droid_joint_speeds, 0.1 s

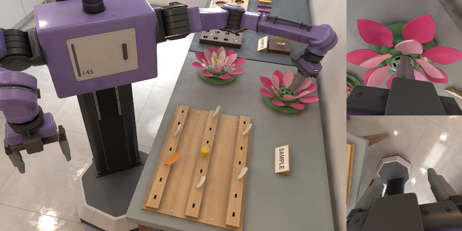R joints 152 48 41 119 -28 -92 77, 421 -212 234, 0 0 -100, 0 -100 0, 94. L joints 122 119 66 79 -51 -126 95, 228 687 59, -1 -24 -97, 100 -7 1, 0. Torso joints 697. Base. Camera 958 -93 840, -66 25 -70, 35 94 1

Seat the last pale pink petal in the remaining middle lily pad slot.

[0.00, 0.00, 0.00, 0.00, 0.00, 0.00, 0.00, 0.00, 0.07, 0.03, -0.12, -0.02, -0.11, 0.12, -0.10, 1.00, 0.001, 0.000, 0.000, 0.00]
